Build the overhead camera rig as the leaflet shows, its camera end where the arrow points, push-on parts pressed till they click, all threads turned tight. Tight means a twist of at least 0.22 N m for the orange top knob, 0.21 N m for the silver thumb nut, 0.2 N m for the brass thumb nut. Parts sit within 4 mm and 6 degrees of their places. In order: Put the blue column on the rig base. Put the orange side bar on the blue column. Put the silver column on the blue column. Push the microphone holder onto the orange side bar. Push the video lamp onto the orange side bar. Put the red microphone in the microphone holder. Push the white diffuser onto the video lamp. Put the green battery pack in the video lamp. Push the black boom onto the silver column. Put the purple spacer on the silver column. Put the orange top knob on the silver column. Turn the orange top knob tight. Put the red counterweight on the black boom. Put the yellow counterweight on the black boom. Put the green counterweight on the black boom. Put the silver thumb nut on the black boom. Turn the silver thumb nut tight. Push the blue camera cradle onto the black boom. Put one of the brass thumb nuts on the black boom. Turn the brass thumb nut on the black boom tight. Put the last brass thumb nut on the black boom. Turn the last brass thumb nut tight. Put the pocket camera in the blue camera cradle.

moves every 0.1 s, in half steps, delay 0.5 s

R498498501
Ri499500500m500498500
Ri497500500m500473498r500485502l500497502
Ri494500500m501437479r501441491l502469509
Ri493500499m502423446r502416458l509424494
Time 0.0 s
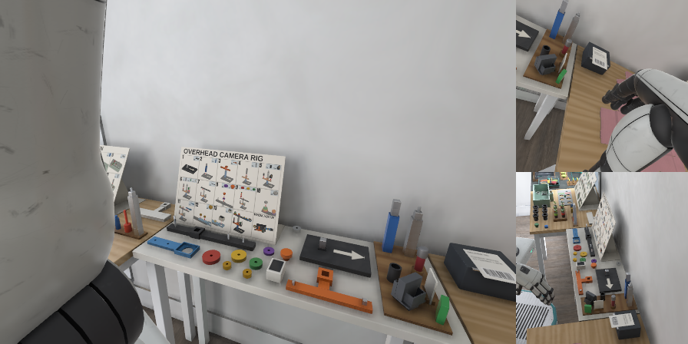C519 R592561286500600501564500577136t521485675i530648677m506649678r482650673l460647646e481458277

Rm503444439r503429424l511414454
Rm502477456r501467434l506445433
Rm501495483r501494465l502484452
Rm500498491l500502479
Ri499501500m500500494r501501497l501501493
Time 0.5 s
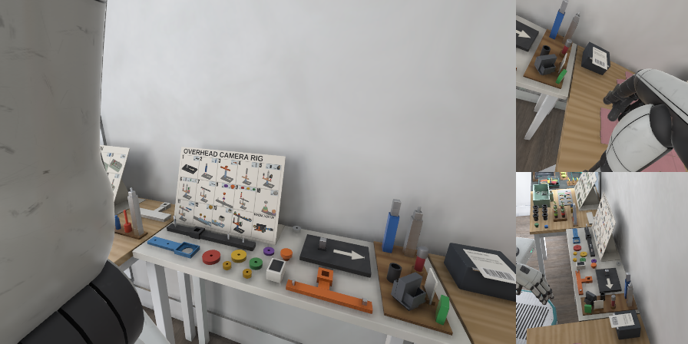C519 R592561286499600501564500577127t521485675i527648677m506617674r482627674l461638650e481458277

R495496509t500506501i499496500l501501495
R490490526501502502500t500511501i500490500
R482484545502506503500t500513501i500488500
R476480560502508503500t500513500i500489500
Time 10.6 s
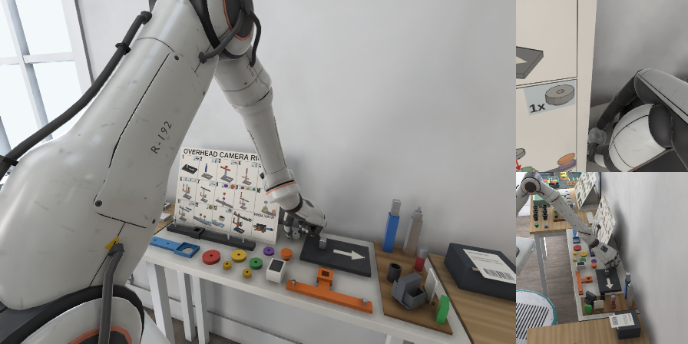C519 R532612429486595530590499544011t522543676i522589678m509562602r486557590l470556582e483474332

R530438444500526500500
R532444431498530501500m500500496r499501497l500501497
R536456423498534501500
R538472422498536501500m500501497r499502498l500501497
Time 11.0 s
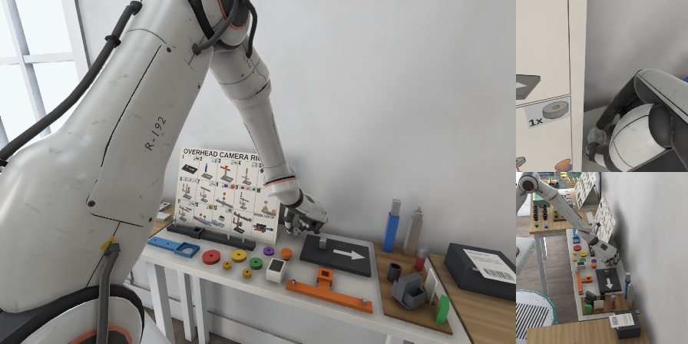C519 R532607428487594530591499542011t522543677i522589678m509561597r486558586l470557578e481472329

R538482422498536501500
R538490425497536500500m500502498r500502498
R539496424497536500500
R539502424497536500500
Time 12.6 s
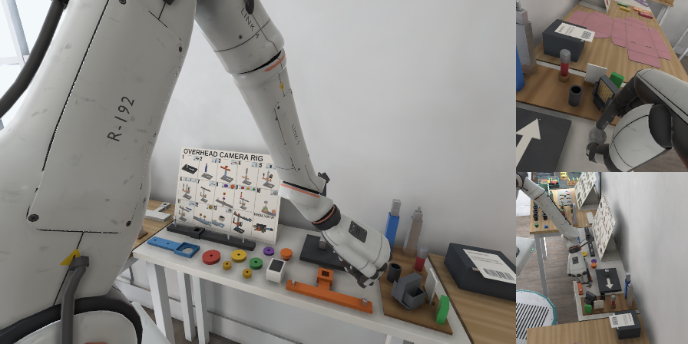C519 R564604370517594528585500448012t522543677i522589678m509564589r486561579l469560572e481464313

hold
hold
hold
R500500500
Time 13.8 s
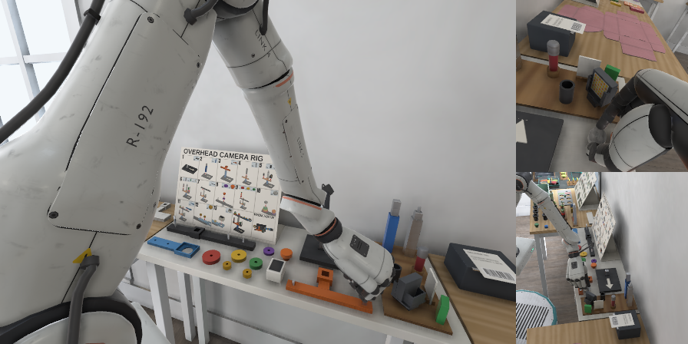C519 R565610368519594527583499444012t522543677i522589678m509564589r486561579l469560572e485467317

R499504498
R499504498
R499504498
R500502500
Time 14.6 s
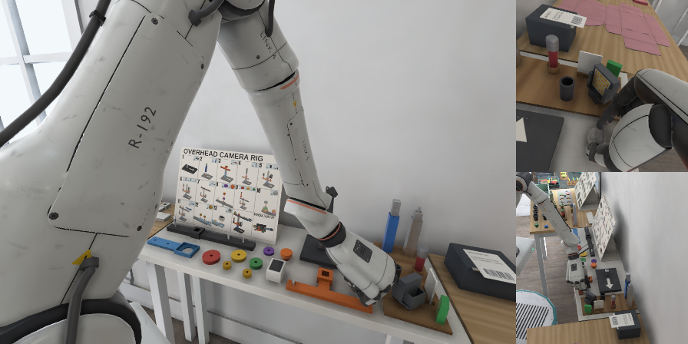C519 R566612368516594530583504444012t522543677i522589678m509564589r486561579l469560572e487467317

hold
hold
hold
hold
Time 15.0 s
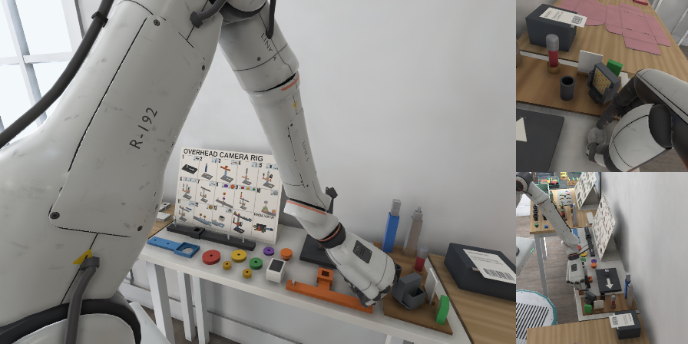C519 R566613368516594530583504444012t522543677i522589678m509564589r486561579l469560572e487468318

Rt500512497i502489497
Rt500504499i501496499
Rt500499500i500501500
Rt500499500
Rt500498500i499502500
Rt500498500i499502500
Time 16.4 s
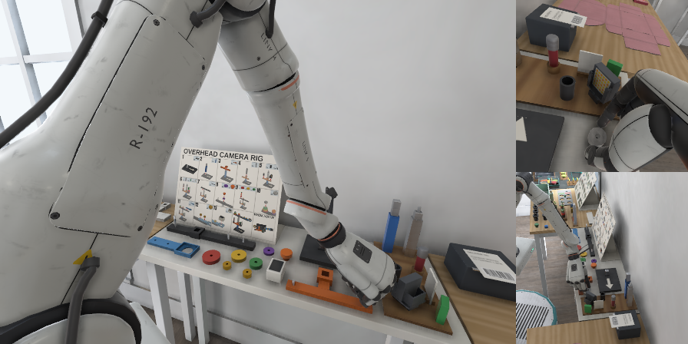C519 R566612368516594530583504444022t521537677i521596678m509563590r486559581l469559573e487467318

R499486498m500500503r500500503
R499478498m500500503r500500503
R499470498m500500503
R499456498m500500503
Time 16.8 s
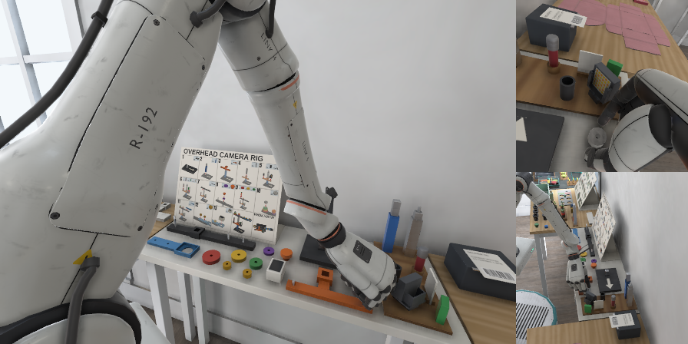C519 R566612368516594530583504444024t521535677i521599679m509562598r486557588l469556582e487467318

R500444497r500500501
R500432497
R499426498
R499434498
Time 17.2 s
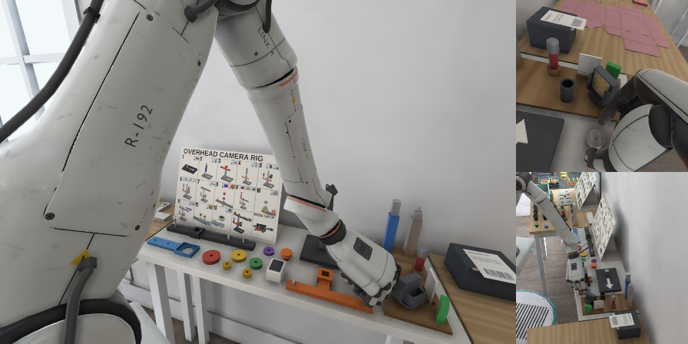C519 R566610368516594530583504444024t521535677i521599679m509561602r486557592l470556584e486466316

R499450498
R502470499
hold
hold
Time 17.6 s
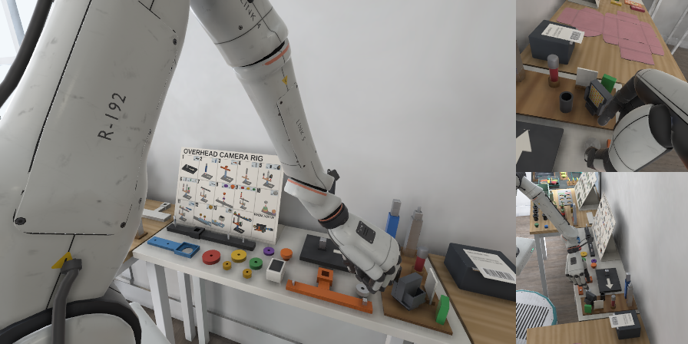C519 R566601368516594530583504444024t521535677i521599679m509561605r486557593l470556584e480462309

hold
R499498498
Rt500495501i500507501m499500506
Rt500480503i502519503m498503528
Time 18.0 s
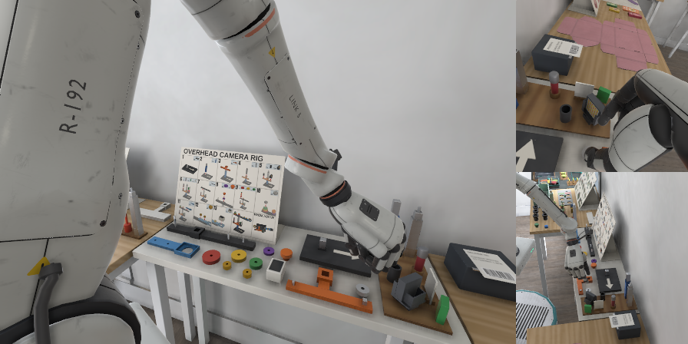C519 R565588368516594530583504444024t521535677i521599679m509561605r486557594l470556584e475459303

Rt500466502i507536501m497531559
Rt501462499i507539498m498577564
Rt500468496i507524497m500574542
Rt500482496i506514497m503555512
Rm503523500
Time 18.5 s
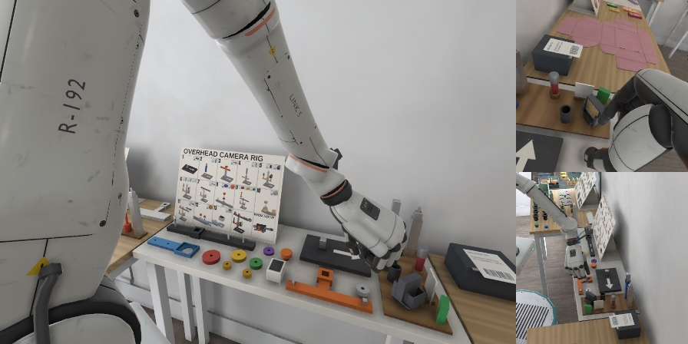C519 R565587368516594530583504444025t521534677i521601679m509561606r486557594l470556584e475459303

Ri503503499
hold
R499496498t500503501i500498501m500497500
R499480493498494501500t500509501i500493501m500491500
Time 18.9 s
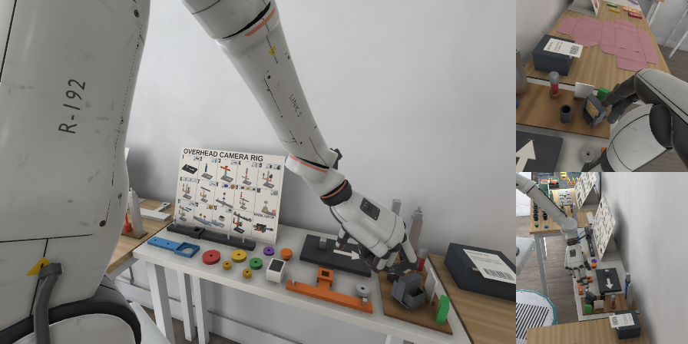C519 R565587368516594530583504444122t522492677i529643678m506626678r486557594l470556584e475459303

R502462486497488500500t500511501i500487501m500489500
R503440478496482498500t500511500m500489500
R503426472493476498500t500511500m500488500
R504412469492470496500t500512500i500495499m500488500
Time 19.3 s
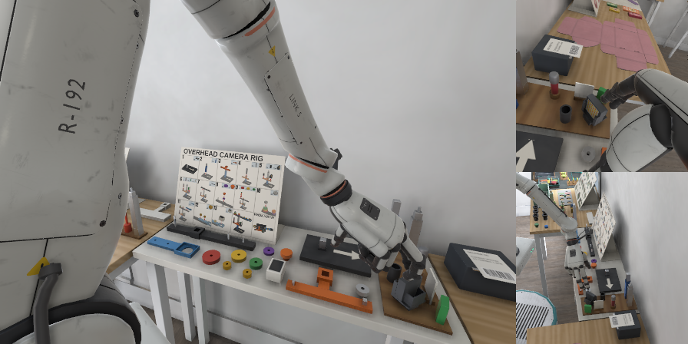C519 R565587368516594530583504444136t521484675i534648677m509649678r486557594l470556584e475459303

R504404466492466496500t500513500i500489500m500488500
R507408474492464496500t500512500i500489500m500488500
R512426486491464495500t500511500i500489500m500488500
R518446496492464493500t500510500i500489500m500488500
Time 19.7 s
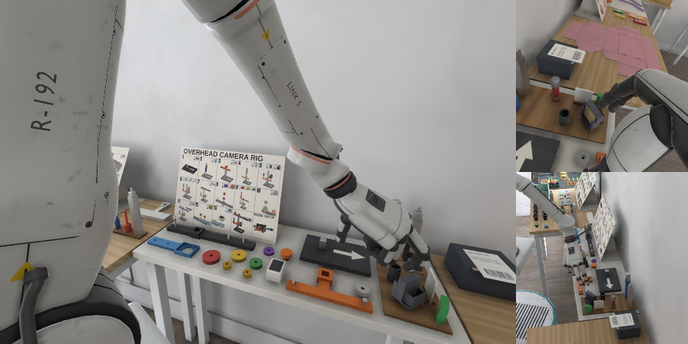C519 R566580365514595530587503451119t522496677i533635679m509638678r486557594l470556584e471457297

R519460505494464492500t500510500i500489500m500488500
R521472514494464492500t500509500i500489500m500488500
R523478520494462492500t500509500i500488500m500488500
R523488523494464492500t500509500i500488500m500494500
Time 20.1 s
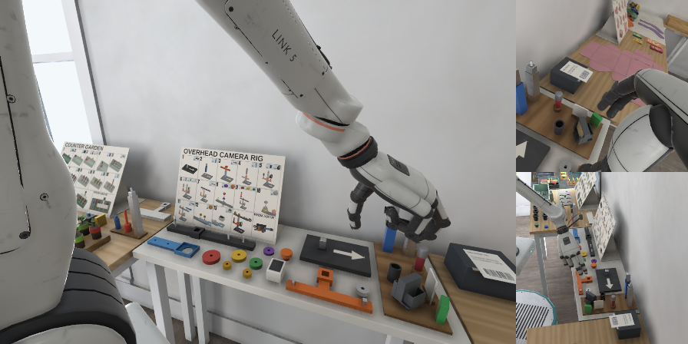C519 R566561359509596527597498474091t522511677i534625678m509622678r486557594l470556584e459454284

R523492523495466491500t500509500i500489500m500494500
R520496520498472491500t500503500i500494500
R518496516499478493500t500503500i500496500
R514500514499482496500t500500499
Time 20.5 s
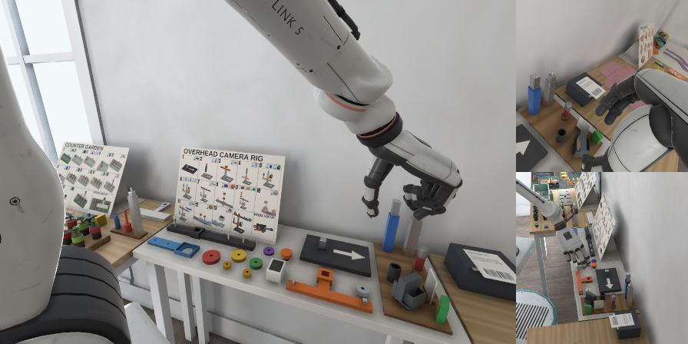C519 R570552359507597524600493498067t522522677i534613678m509608678r486557594l470556584e456454281

R512500516499482496500t500506499i500496499m500497499r500500498l500500499
R511502517499482496500t500499500i500500499m500500499r499500500l500500501
R512500516499482496500t500504500i500498499m500498499r500500499l500500499
R514500517499482496500t500500501i500502501m500502501r500500501l501500501
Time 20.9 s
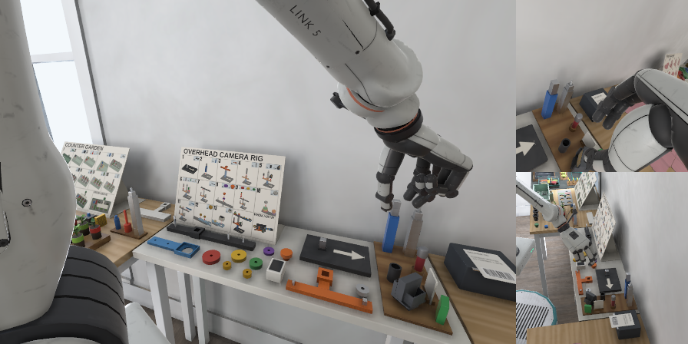C519 R575550364507597521596488525044t522533677i534599678m509598678r486557594l470556584e460454284

R514500517499482496500i500501501m500501501
R518502526498476494500
R523504536497470492500
R529506546498466491500
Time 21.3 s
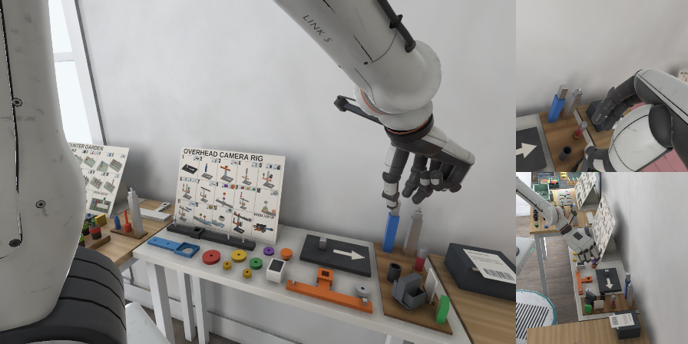C519 R578550368507598521591485539038t522536676i534595678m509595678r486557593l470556584e464455286

R532508554500464490500
R538516564501464492500
R542522579503464490500
R545528587503466490500
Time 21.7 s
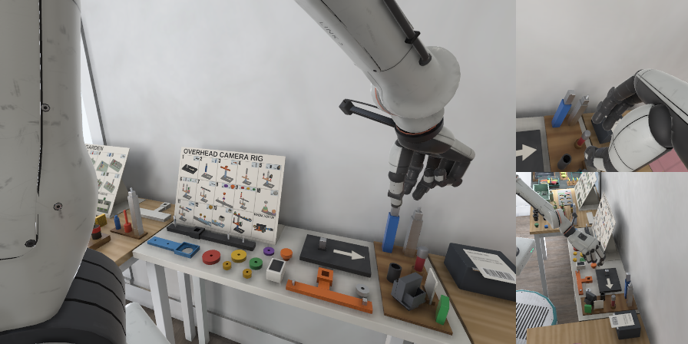C519 R582550373507598520582483554039t522536677i534596678m509596678r486557594l470556585e470456289

R545528589504466489500
R539528582505470491500
R532524567505476493500
R519520544503484495500
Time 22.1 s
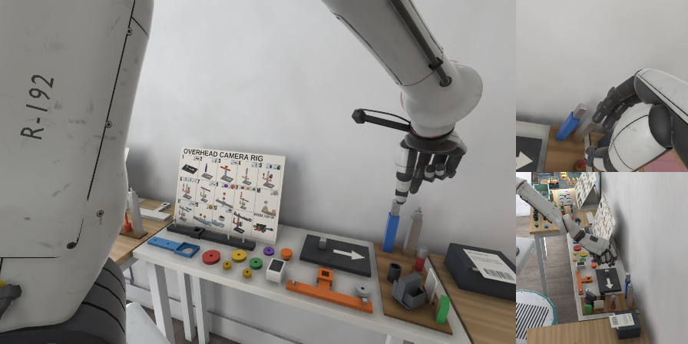C519 R589553385508598520564480574039t522536677i534596678m509596678r486557594l470556585e483460297

R510518523505492496500
R502512509
R501504502502500499500
hold
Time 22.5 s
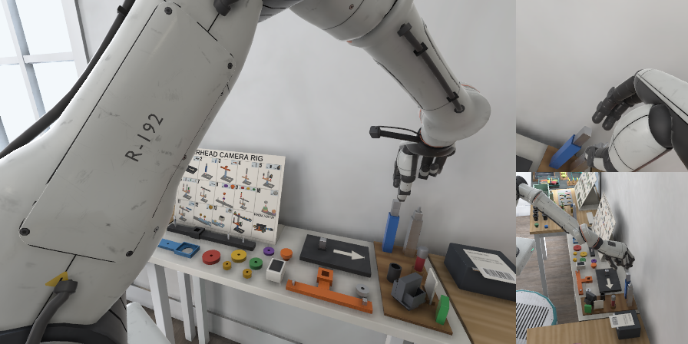C519 R599559404509597522542476587039t522536677i534596678m509597678r486557594l470556585e500470308

hold
R499514498
R499536498502500499500
R497572500
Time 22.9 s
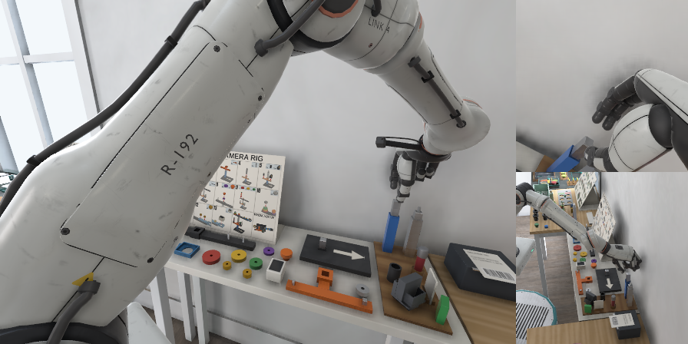C519 R602563410509597525535474590039t522536677i534596678m509597678r486557594l470556585e506475312

R497592500502502499500
R497578500
R497544500
R499518498
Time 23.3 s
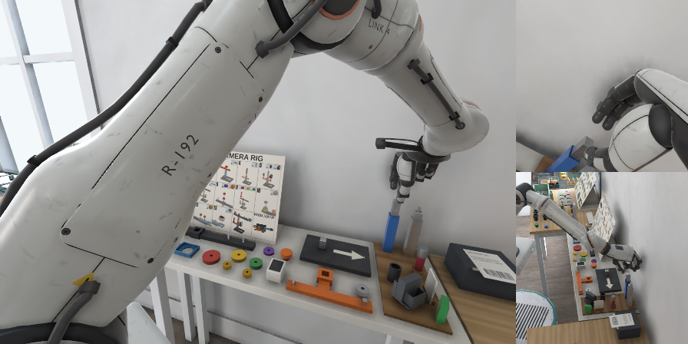C519 R603564410510596525534474590039t522536677i534596678m509597678r486557594l470556585e507476312

R498514497
R499506498
hold
hold
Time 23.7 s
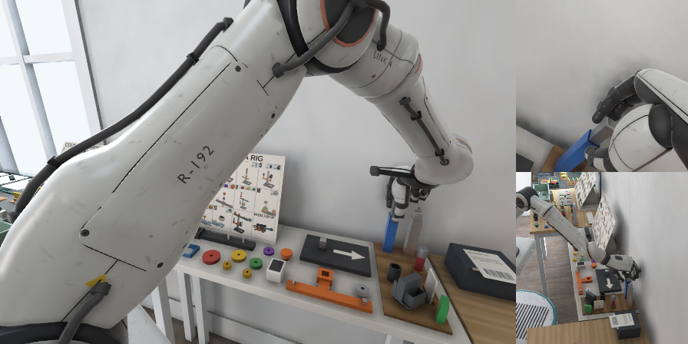C519 R603579411510596525535473590039t522536677i534596678m509597678r486557594l470556585e511480314

hold
hold
Rt500504500i500496500m500497500
Rt500506500i500494500m500494500
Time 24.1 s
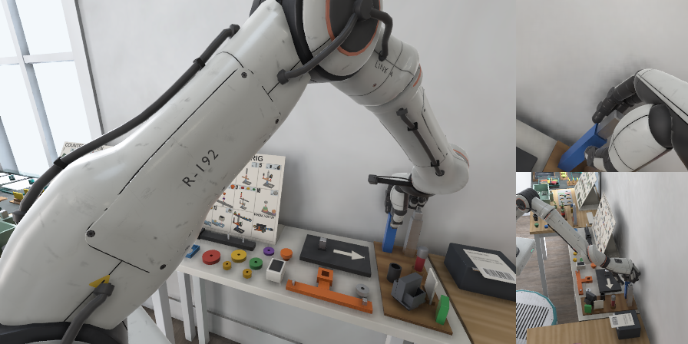C519 R602584410510596525535473590039t522536677i534596678m509597678r486557594l470556585e512481315

Rt500506500i500494500
Rt500505500i500494500m500494500
Rt500505500i500494500m500494500
Rt499500500i500494500m500494500
Rt500507498i499496499m500497499r500500499l500500499
Rt501520494i499492497m500493496r500501496l500500497
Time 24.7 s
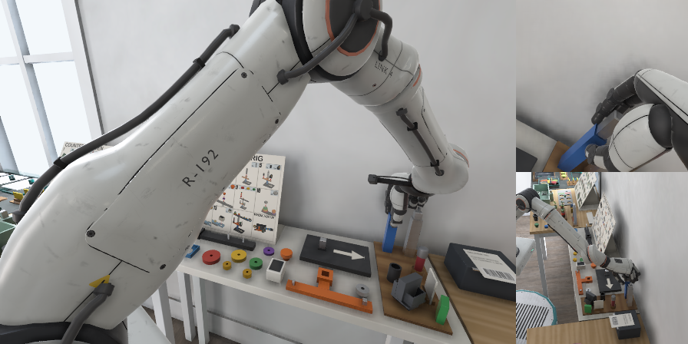C519 R602584411510596525535473590030t522541677i534592678m509592678r486557594l470556585e512481315

Rt503532489i498488495m499489494r500500496l500500496
Rt503532489i498486495m499487494r500500496l501501496
R499496498t503532489i497485495m499486494r500500496l501501496
R499488498r500500496
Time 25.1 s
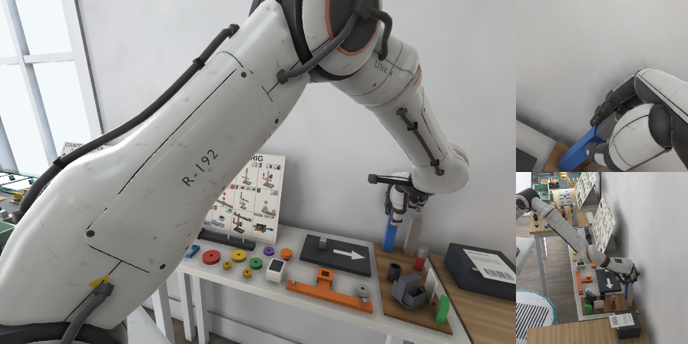C519 R603584411510596525535473590024t522541678i534587679m509587679r486557594l470556585e512481315

R499476498r500501496l500501497
R497460500i498484495m499486494r500501496l500501497
R489448499
R458442498r499501496l500501497
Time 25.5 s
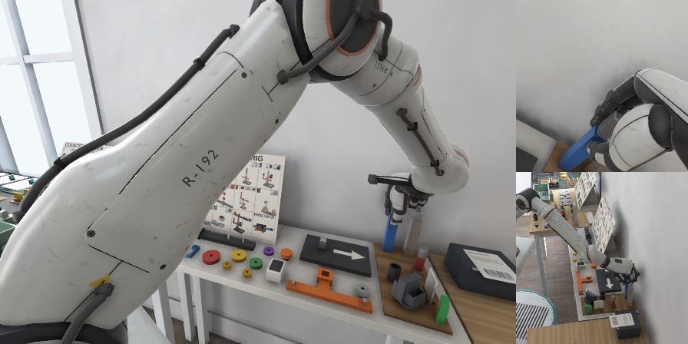C519 R602584410510596525535473590021t522545676i534587678m509587678r486557589l470557580e512481315

R424444494
R401462494
R392480496498498501500r500502498l500501498
R388490494
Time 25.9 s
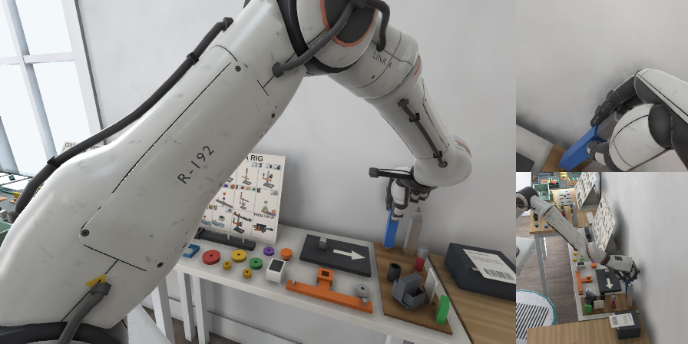C519 R602579410510596525535473590021t521545677i534587678m509587678r486558584l470558576e510480314

R390492492
R388492494500498503500
R392494496
R408500493
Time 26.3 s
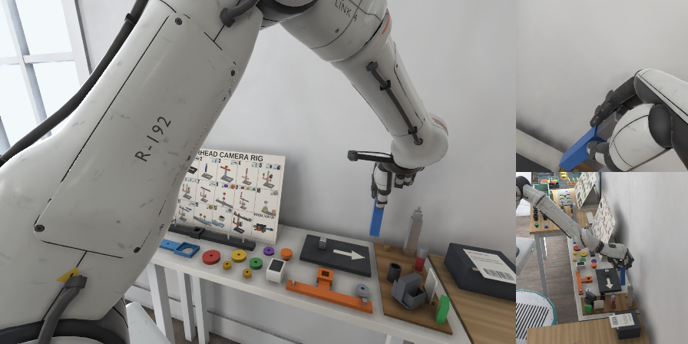C519 R586569410511596526535472589021t521545677i534586678m509587678r486559581l469559574e499470310

R429506494
R459514496
R480518498
R493514498
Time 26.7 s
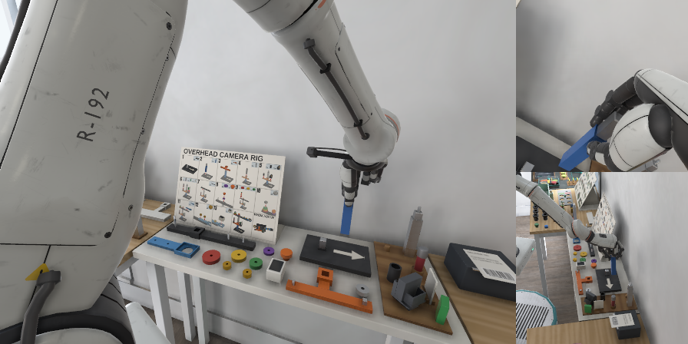C519 R563567409511596526535472590021t521545677i534586678m509587678r486560580l469560572e484461304

hold
R499498498500498500500
hold
hold
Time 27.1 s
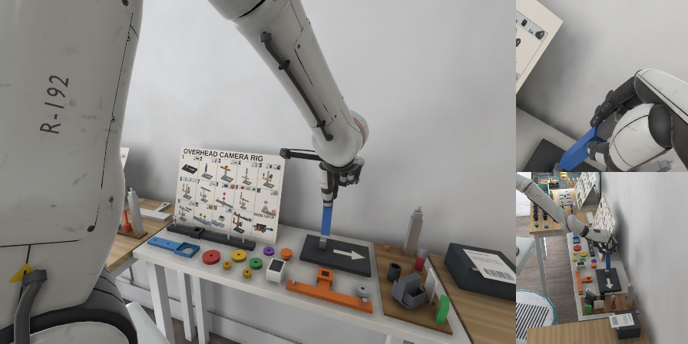C519 R550569408510596526534472590021t521545677i534586678m509587678r486560580l469560572e475458300

R499498498498500501500
R499502498495502504500
R498504501494502505500
R500506500
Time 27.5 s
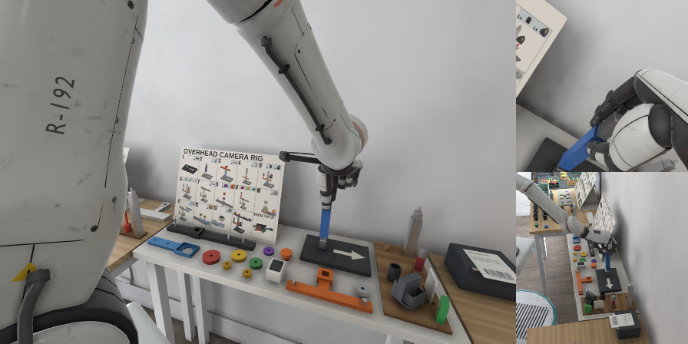C519 R550570408510596525534473590021t521545677i534586678m509587678r486560580l469560572e476458300

R500508500
R499510498
R499508498
R499508498t505532489r499501499
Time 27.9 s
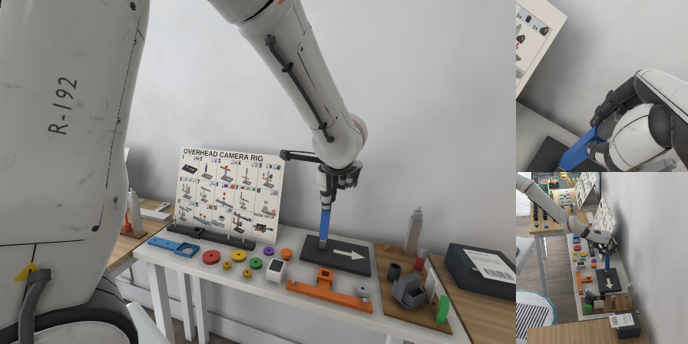C519 R549571408508597523535476591021t521545677i534586678m509587678r486560580l469560572e476459301

R499508498499502498500
R499508498
R499508498500500500500
R500510497
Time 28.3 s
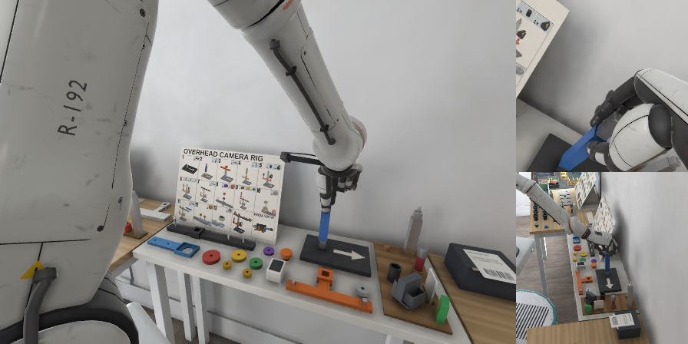C519 R549573409507597522535477591021t521545677i534586678m509587678r486560580l469560572e478459302

R500510497
R499508498
R499508498
R499508498
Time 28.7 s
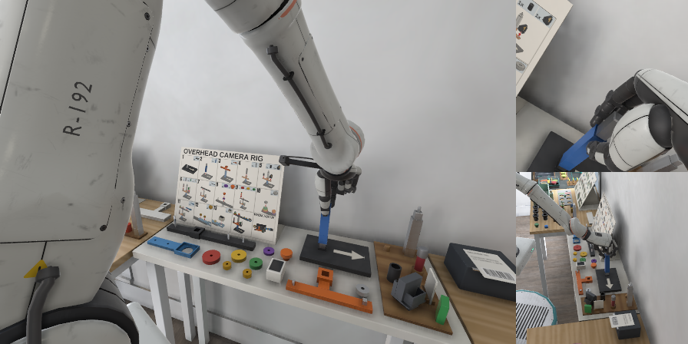C519 R549576409508597521536477591021t522545677i534586678m509587677r485561579l469560572e478460303

R499508496
R499508496
R499510498
R499512498
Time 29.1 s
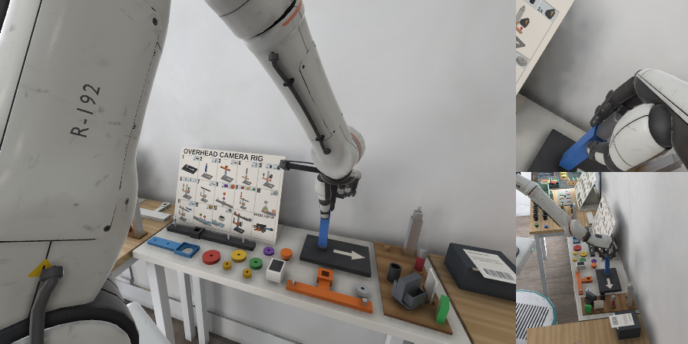C519 R549578409508597521536477591021t522545677i534586678m509587677r485561579l469560572e479460304

R498516497
R498522497
R498524497
R498524497t503531489
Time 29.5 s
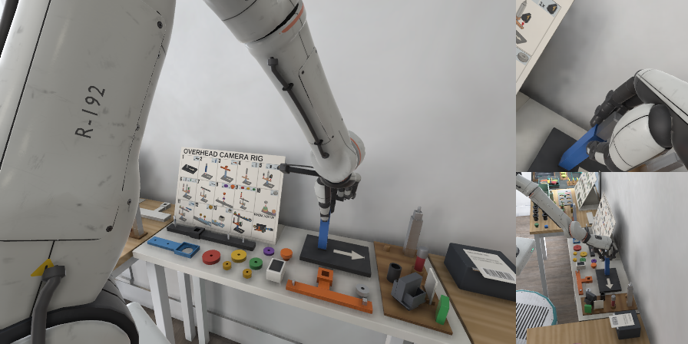C519 R550580408508597522536477591021t522545677i534586678m509587677r485561579l469560572e480461305

R499498498500500500500
hold
hold
R499500498
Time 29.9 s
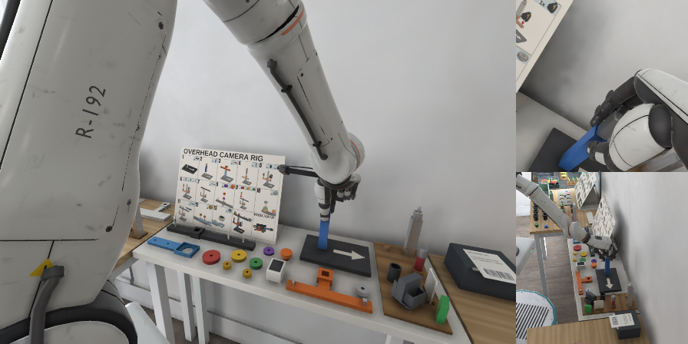C519 R550581409508597522536476590021t522545677i534587678m509587677r485561579l469560572e481461306

hold
hold
R498502497t501516495i499492497m500493497
Rt500501500i500499500m500499500
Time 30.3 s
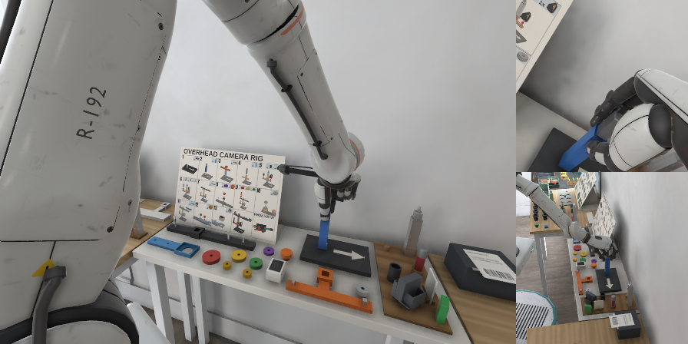C519 R550580409508597522536477590021t522545677i534587678m509587677r485561579l469560572e480461305

Rt500499500i500501500m500501500
R499498498t500498500i500501500m500501500
R499490498t500498500i500502500m500502500
R499482498t500498500i500502500m500502500
R498468497t500493500i499509500m500508500r500498505l501498504
R498458497t500488500i500513499m500513500l500498504
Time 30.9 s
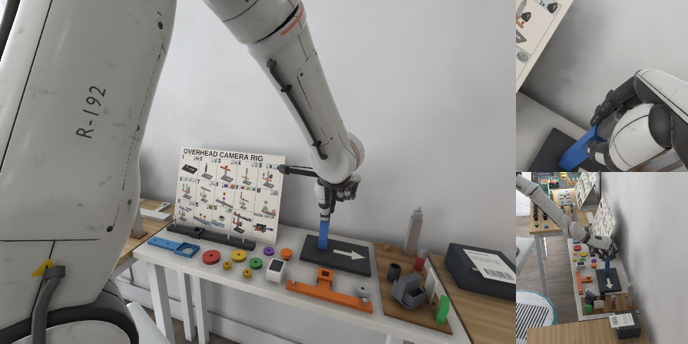C519 R550580409508597522536476590022t522545677i534588678m509588678r485561579l469560572e480461305

R500440497498496501500t500489500i500512499r500498510l501497508
R500432497498492501500r500499507l501499504
R501432492497482500500i500502500r500500505
R497444487494470499500r500500503l500500502
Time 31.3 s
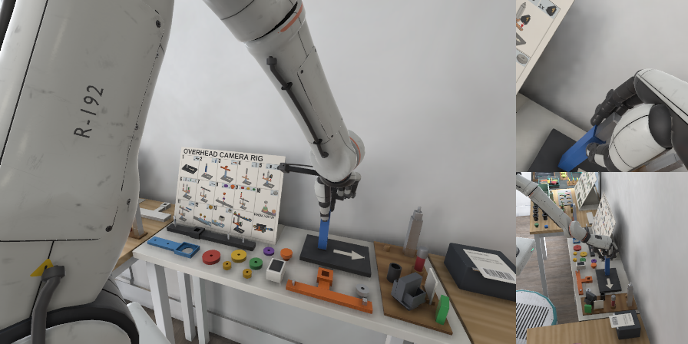C519 R549579409508597522536476590027t522542677i534590679m509591678r485561579l469560572e480460305

R499460483494464499500r500500503
R500476484493464501500r500500503l500500502
R500488484493464501500r500499502l501500502
R499492486494464502500r500499502l501500502
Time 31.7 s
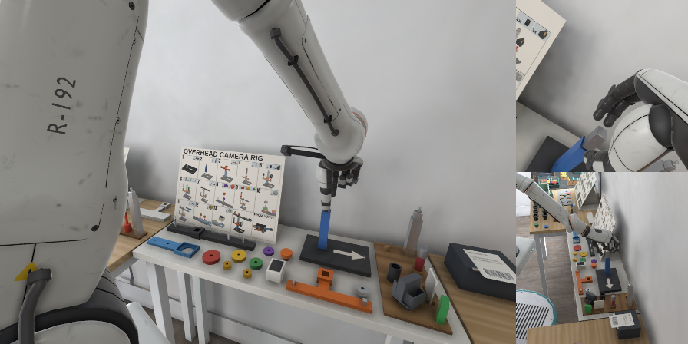C519 R549567408508597522533477591052t521530677i534603678m509603678r486558589l469557579e476458300

R499496486496464501500
R499496486496464501500l501499501
R499498486494464502500l501499501
R499500486493464501500
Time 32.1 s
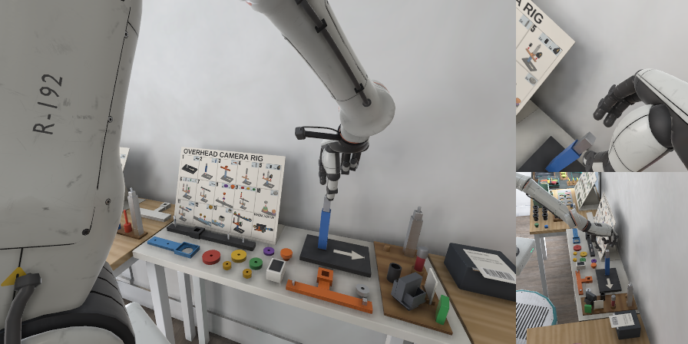C519 R549558405504598519510480598053t521529677i534604678m509603678r486558592l469557581e477458299

R498500484494464499500
R498498484496464501500
R496498482496464501500
R497500480493464501500
